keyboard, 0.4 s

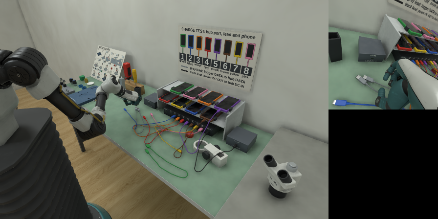R -218 619 1072, -3 97 25, 97 -4 25, 10, tips 18 29 106, 18 65 108, 6 43 74, -10 40 66, -21 39 60. Base. Camera 1442, -2 52 85, 100 4 0

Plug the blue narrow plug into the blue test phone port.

> a46 f34 w21 k3 q12
